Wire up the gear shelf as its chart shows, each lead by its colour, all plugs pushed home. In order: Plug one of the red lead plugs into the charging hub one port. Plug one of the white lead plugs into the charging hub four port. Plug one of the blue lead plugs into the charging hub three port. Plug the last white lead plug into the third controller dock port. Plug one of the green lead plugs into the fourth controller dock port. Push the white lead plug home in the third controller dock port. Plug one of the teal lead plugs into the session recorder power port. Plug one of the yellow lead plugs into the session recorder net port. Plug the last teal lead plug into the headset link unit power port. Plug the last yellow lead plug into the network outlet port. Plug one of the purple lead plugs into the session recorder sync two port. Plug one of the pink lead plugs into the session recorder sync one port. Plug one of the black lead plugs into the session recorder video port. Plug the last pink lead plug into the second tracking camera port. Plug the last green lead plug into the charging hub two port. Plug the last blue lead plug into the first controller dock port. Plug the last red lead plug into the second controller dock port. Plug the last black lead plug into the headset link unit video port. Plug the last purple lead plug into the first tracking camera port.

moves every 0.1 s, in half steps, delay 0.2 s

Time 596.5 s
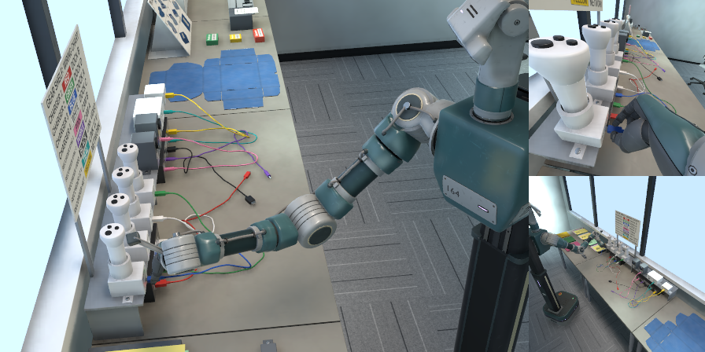C534 R423755522453588505509500600000t511538623i516559625m507545562r490543556l478542551e516727533

R491502497
hold
hold
hold
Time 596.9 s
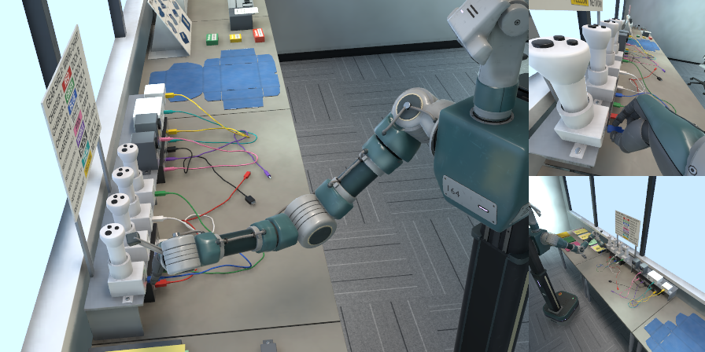C534 R423755522453588505509499600000t512538623i516559625m507545562r490543556l478542551e516726532

R497500499498496501500
R498502501498492501500t512531485i507467483
R499502503501490502500t512530485i507468483
R501502502501488502500t512529486i507469484
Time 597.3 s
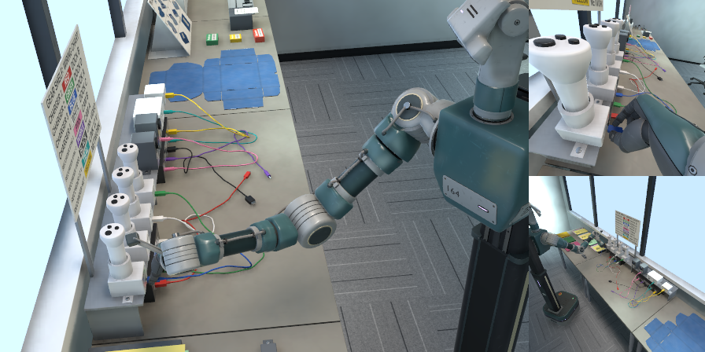C534 R423755522453588504508500600000t514537624i516559625m507545562r490543556l478542551e516727533

R502500503500488500500
R502500503500490500500t509529486i507470485
R501500504
Rt504529487i506471485
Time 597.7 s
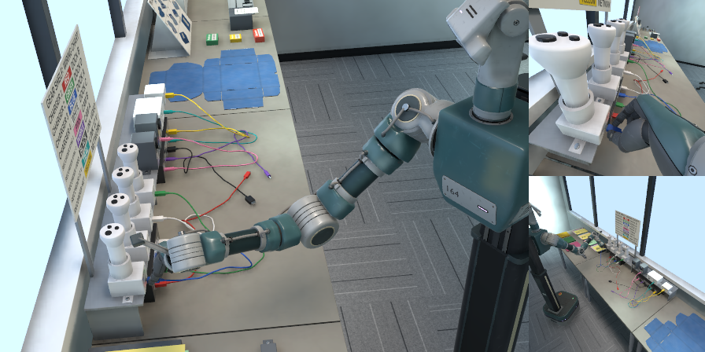C534 R423755522453588500500500600000t519536624i516559625m507545562r490543556l478542551e518729536

hold
hold
Rt504523490i505476489
R501500504499498503500t503519493i503480492e498500511
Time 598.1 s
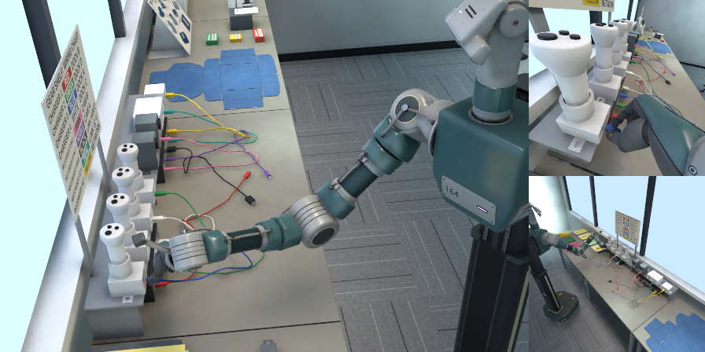C534 R423756522453588499497500600000t520536624i516558625m507545562r490543556l478542551e518730537

Rt503516494i503483493
R501500504500498500500t502515495i503485494
R502500503500498500500t501514495i502487495
R502500503500498500500t501513496i502488496
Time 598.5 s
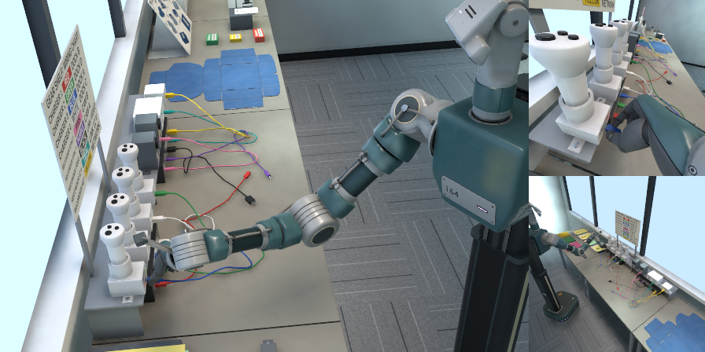C534 R423756522452588498496500600001t519535625i516558625m507545562r490543556l478542551e518731538

Rt501512496i502489496
hold
Rt501511497
hold
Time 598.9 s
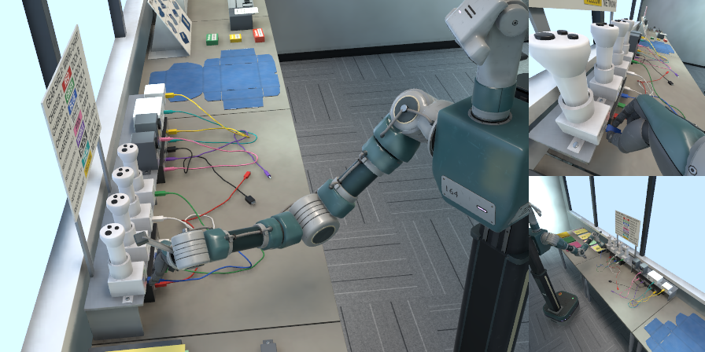C534 R423756523452588497495500600002t518534625i516558625m507545562r490543556l478542551e519731539

Ri501490497
hold
Rt500508498i501494498
Rt500504499i500497499
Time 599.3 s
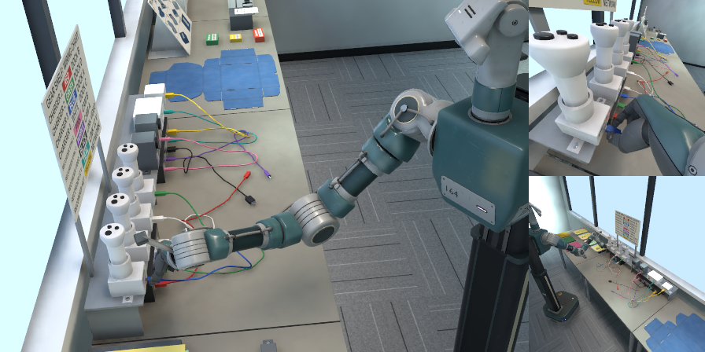C534 R423756523452588497495500600003t518534625i516558625m507545562r490543556l478542551e519731539

Rt501500500i500499500
R503498498t501499500i500501500
R503498498t501498500
Rt500498500i500502500
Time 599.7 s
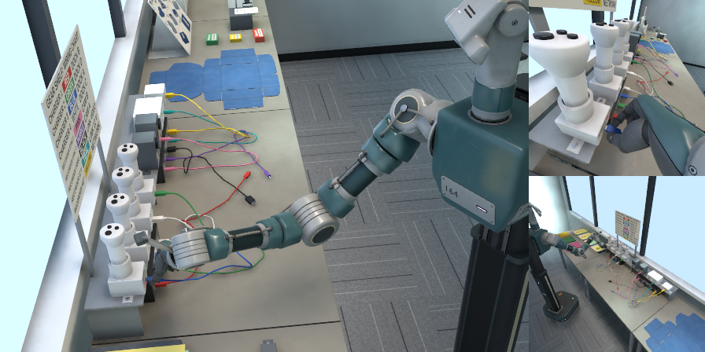C534 R423756523452588498495500600004t517533625i516559626m507545562r490543556l478542551e519731539

Rt500497500i500503500
Rt499494500i500507500m500500502r500499502l500499501
Rt498495500i499506500m500499507r500498506l501498505
R502496499m500499505r500499505l500498504
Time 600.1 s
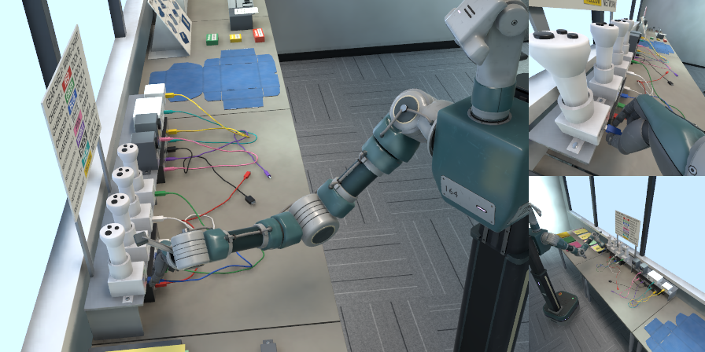C534 R423756523452588498495500600007t518531625i516561626m507545562r490543556l478542551e519731539

R503492501m500499508r500499503l501498506
R504484499r500498503
R507476500m500500505r500498503l501500504
R512470504r500499503l500500502
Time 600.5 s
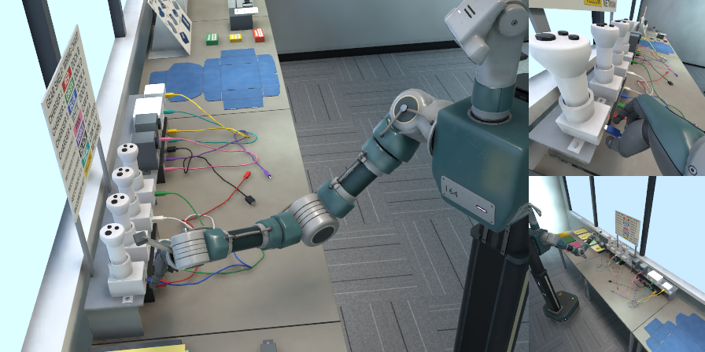C534 R423755523452588498495500600014t516526625i515568626m507543568r490541561l478539556e519731539

R519470511m500500502
R533476528501498502500r500501502
R549484549501498504500
R555490557501498504500
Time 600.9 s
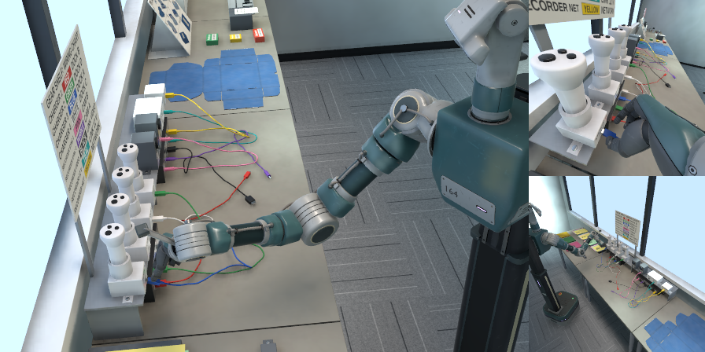C534 R425750523452588497495500600015t516526625i515568626m507543573r490539564l478539559e519731540

R548494554e533524557
R533498535e521512542
R514500514
R503500501500500500500
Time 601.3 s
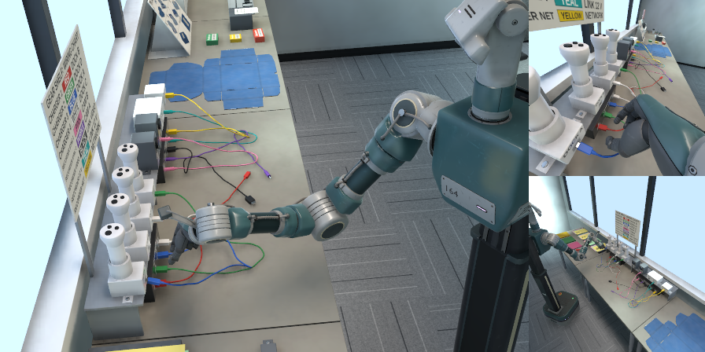C534 R435748535450587497493500600015t516526625i515568626m507543574r490540566l478539559e526738552

hold
hold
R504498499t499499500i500502500
Rt499490501i499512502
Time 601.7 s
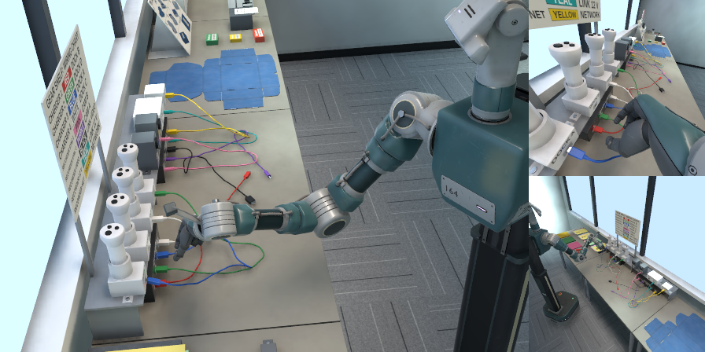C534 R437748536450587497493500600015t516526625i515568626m507543574r490540566l478539559e527738554

Rt499477501i499526501
Rt500467499i500532498
Rt500471497i501525496
Ri501514497
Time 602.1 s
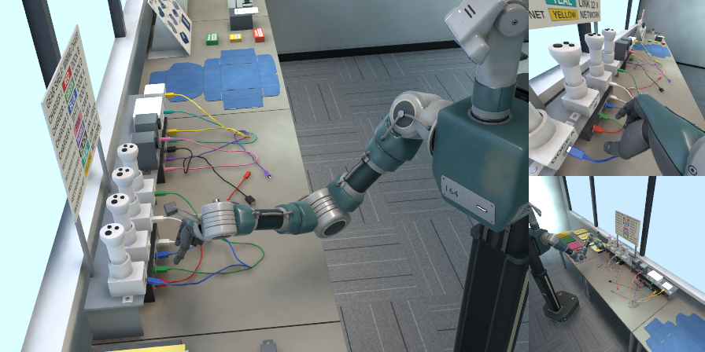C534 R437748536450587497493500600039t515511626i514586628m507543574r490540566l478539559e527738554

Rt500493498
hold
Ri500499500
R501498497t500506501i500495501
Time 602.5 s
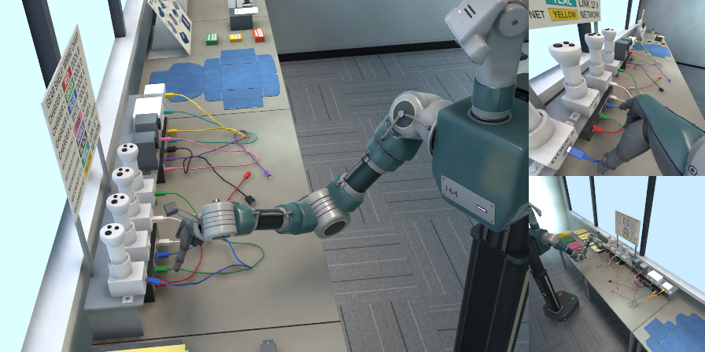C534 R437748536450587497493500600071t515488623i515605624m507543574r490540566l478539559e527738554

R497498492t500511501i500490501
R494500484t500512501i500490500
R492502481t500511499i500493499
R491504482t500510493i500492491
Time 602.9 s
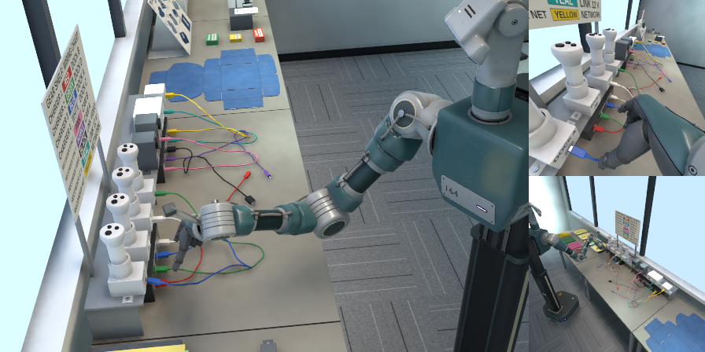C534 R436748535450587497493500600058t515496624i515595626m507543574r490540566l478539559e527738553

R489504481t500512486i500489484
R489506481t501511484i501489483
R490510478t501510488i501490490
R490510478t501512494i501490496
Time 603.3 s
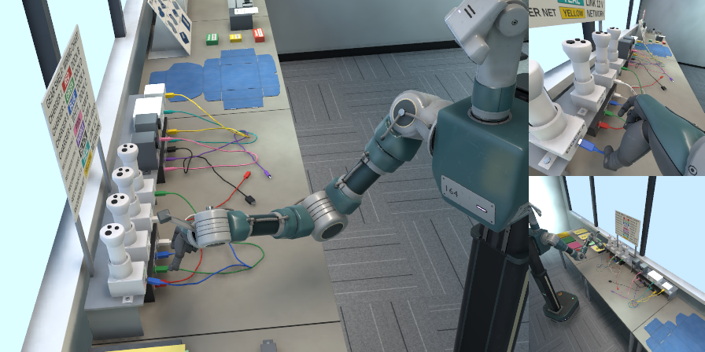C534 R433749531450587497493500600036t515511615i515581614m507543574r490540566l478539559e525737550

R491512479t501510498i501490500
R492512484t501510500i501495500
R493514486t501507500i501495500
R494514487t499496500i500498499
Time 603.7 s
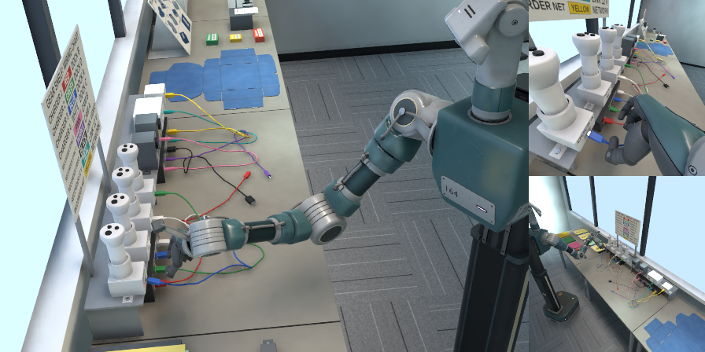C534 R431752527450587497493500600017t517524607i517569608m507543574r490540566l478539559e524736546

R497516488t500497499i501495499m500500498r500500498l501501498
R496514491t500499500i500498500m499500500r500500501l501500500
R497514492t501503500r500500501
R499514496t501504500
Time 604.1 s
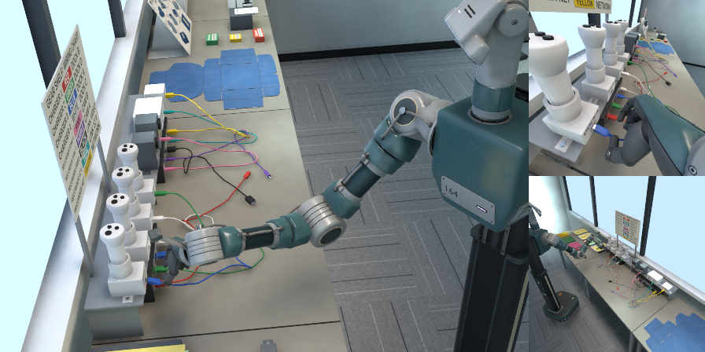C534 R429756524450587497493500600015t517524606i518565607m507543573r490540565l479539558e523735543

R503514498t500501499i500498499
R503510498t500503498i501496498m500501498r500501498l500501498
R502508499t499500500i500499500m500501500r500501500l500500501
Rt500502500i500498500m500500499r500500499l500500499
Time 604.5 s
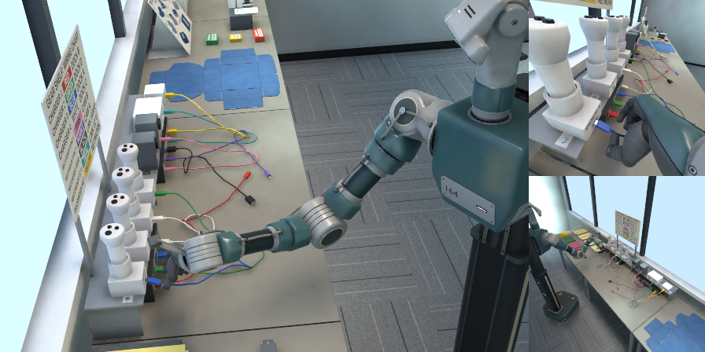C534 R429759523450587497493500600011t518528606i518564607m506543574r490540566l479539559e524735542

Rt500500501i499502501m500500502r500500501l500500501
hold
Rr500500501l500500501
hold
hold
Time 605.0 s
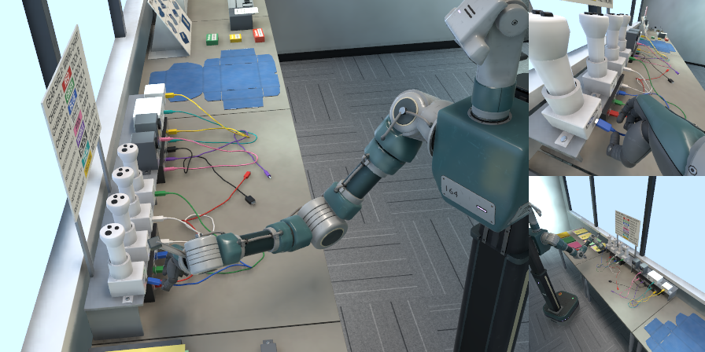C534 R428760523450587497493500600009t517529606i518564607m506543574r490541566l479539559e524736542

R500508500
R497516499
R496518501
R494516499
R494512499
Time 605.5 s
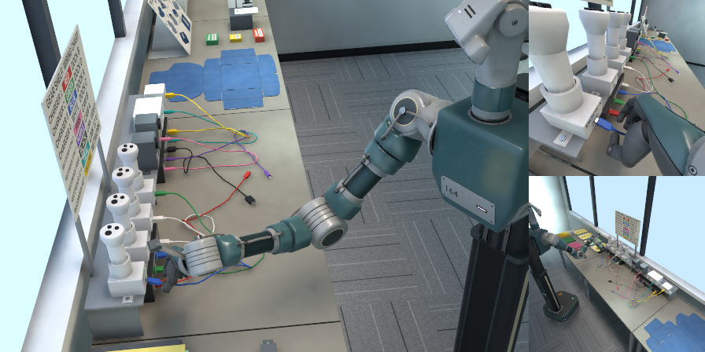C534 R428762523450587497493500600010t517529606i518564608m506543574r490540566l479539560e524736541

R494506499
hold
hold
hold
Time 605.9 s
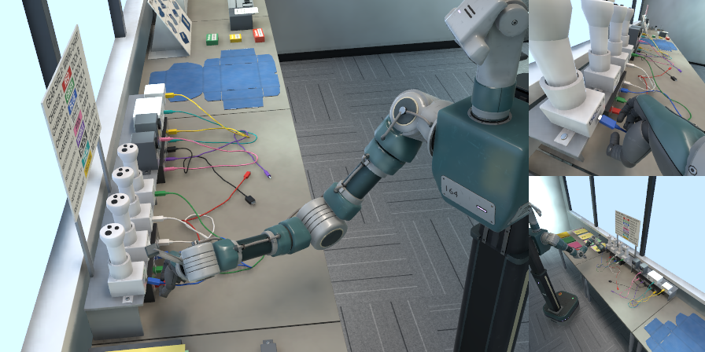C534 R426765523450587497493500600010t517529606i518564608m506543574r490540566l479539560e523735541

hold
R502498499500504500500t500503500i500498500
R502496499500508500500t500505500i500495500
hold
Ri501495500
Rt500502500i500496500
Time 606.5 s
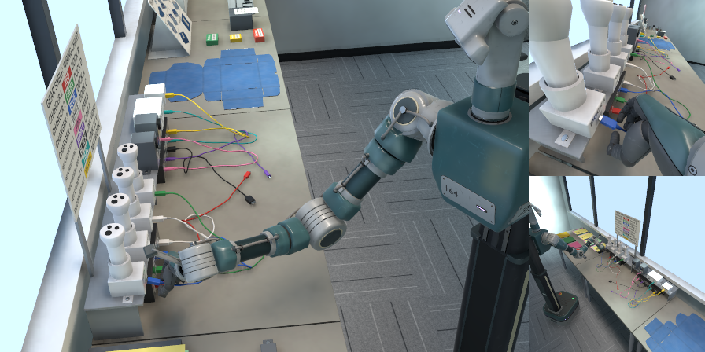C534 R426765523450587498496500600007t517531606i518563608m506543574r490540566l479539560e523734539

hold
R502498499t500502500i500498500
Rt500499500
Rt501500499i501497498m500500499r500500499l500500499
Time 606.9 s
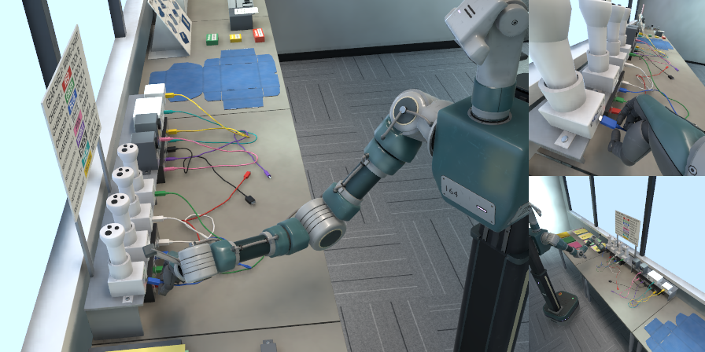C534 R426765523450587499497500600001t517535606i518558608m506543574r490540566l479539560e523734539

R500496500i501496498m500500497r500500497l501500497
Rt501501499
Rt500503499i500496499m500500497r500500497
Rt500504498m500500497r500500497l500500498
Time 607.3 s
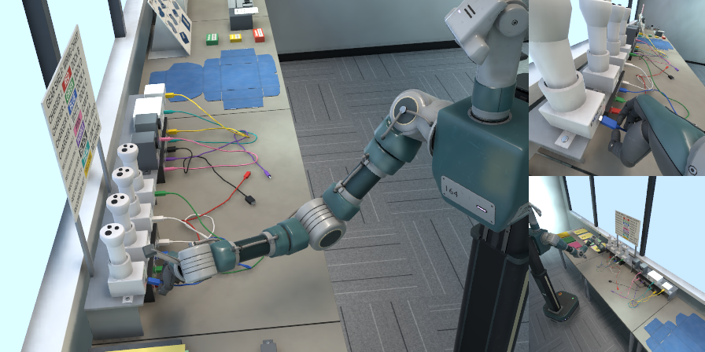C534 R426765523450587499497500600001t518534606i519557608m506543573r490540565l479539559e523734539

Ri501496498m500500497l500500498
Rt501505498i501495497m500500497r500500497l500500498
R502492499t501506498i501494497m500500497r500500497l501501498
R503490498m500500497l501501498
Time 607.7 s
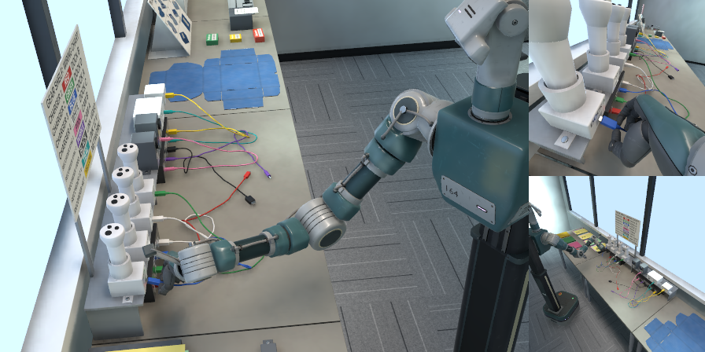C534 R426765523450587499497500600000t517535606i519556608m506543569r490540561l479539556e523734539

R503486498t501507497i501493497m500500497r500501497l500501498
R503486498m500500497l500501498
R502486499m500501498
R500486500m500501498r499501499l500501499
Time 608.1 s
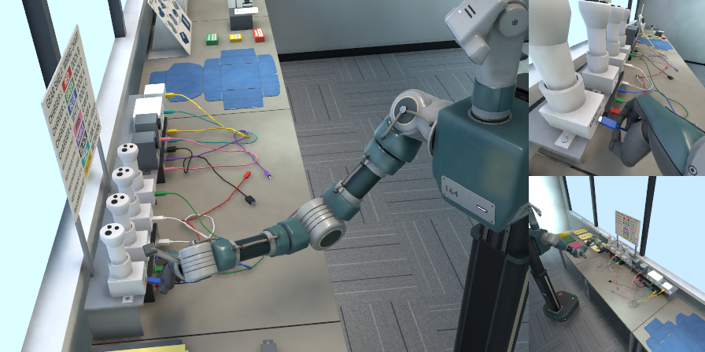C534 R426764523450587499497500600000t517536606i519556608m506544565r490540559l479540553e523734539

R499486498t502506497i501495498m500501499
R499488498t502505497
Rt502504498i501496499r500501499
R497494499t502503498i501497499m500500501
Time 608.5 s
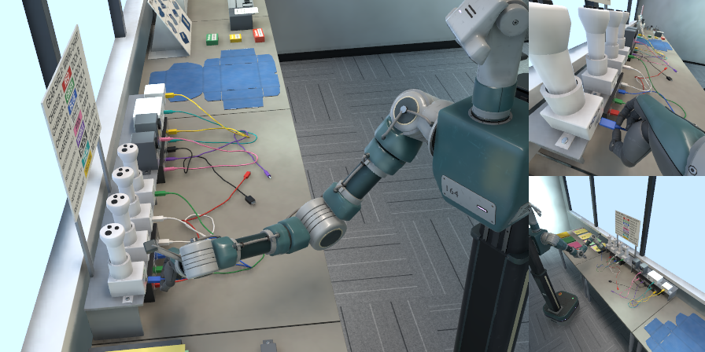C534 R427762523450587499497500600000t516536606i519555607m506545563r490542557l479541551e523734539

Ri500497499r500501500
Ri500498499m500500502r500500502l500499501
Rt501502499m500500502l500499502
R493496497t502503499i501497499m500500502
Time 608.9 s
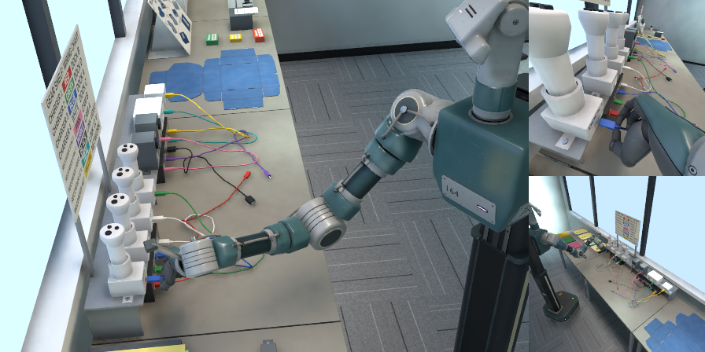C534 R427761523450587499497500600000t517536606i519555608m506545563r490542556l478542551e523734539

R489494498t502505498i501495498
R486494497t502506497i501493497m500500499r500500499l501501499
R483496497t502506497r500501498e484488501
R482496495m500500498l500501498
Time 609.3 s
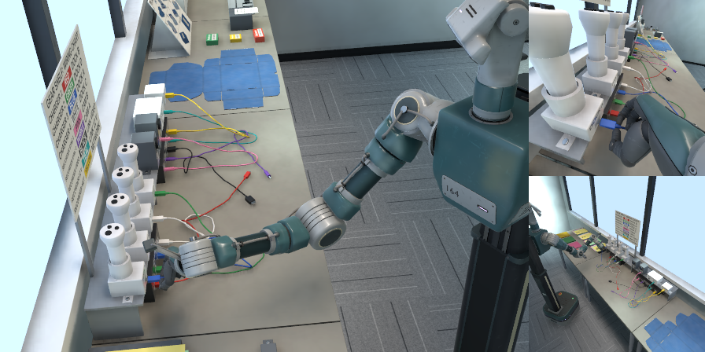C534 R427761523450587499497500600000t517536606i519556608m506545565r490542558l478541553e522734539

R481494496t502507497i502491496
R481494493t502508496i502489495
Rt502510495i502487494r500500499
Rt503511495i503486493
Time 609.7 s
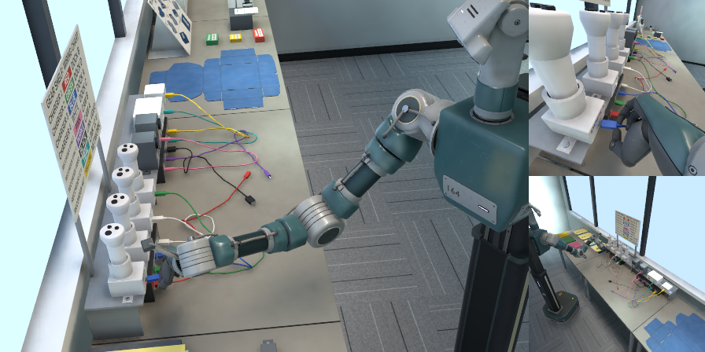C534 R425761524450587499498499600000t517537605i518558608m506545564r490543557l478542551e521733540

Rm500501499
Rt503510495
R488494489
R488494486501500502500
